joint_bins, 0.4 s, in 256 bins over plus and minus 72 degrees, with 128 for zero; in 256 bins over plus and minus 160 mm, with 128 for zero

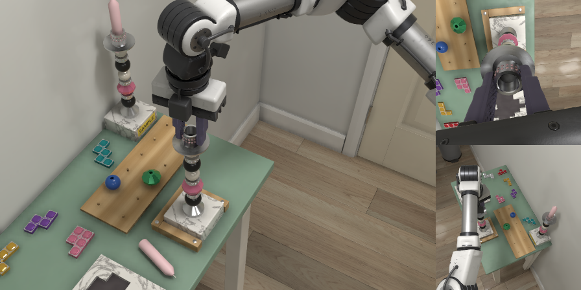R joints 24 116 -84 83 -64 98 151, 742 201 267, 0 0 -100, -100 -2 0, 28. Torso joints 562. Camera 447 782 977, 26 -61 -75, -92 -40 1

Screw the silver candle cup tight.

128 128 128 128 128 128 128 100 128
